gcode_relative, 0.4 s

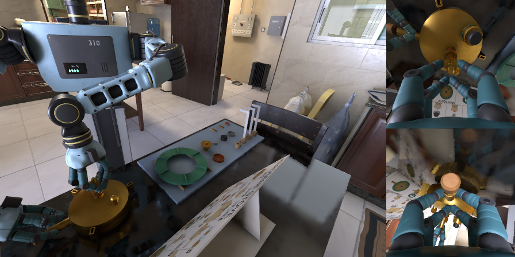R 495 -131 818, -5 78 -63, -88 -33 -34, 14, tips 19 -16 130, 19 15 130, -19 5 131, -19 -5 131. L 476 -11 902, 14 9 -99, -58 82 -1, 20, tips 19 18 131, 19 -19 131, -19 -8 131, -19 3 131. Base. Camera 892 77 1302, -78 37 -51, 40 92 5

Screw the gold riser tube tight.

T1 G91 G1 X0.0 Y0.0 Z0.0 A0.0 B0.0 C0.0 S0.0
T2 G91 G1 X0.8 Y-1.2 Z-0.1 A0.1 B0.0 C-4.0 S27.7
T2 M100 (thumb) 0.1 13.5 3.6
T2 M100 (index) 0.0 -17.0 4.4
T2 M100 (middle) 0.0 -16.7 5.9
T2 M100 (ring) 0.0 16.0 6.1
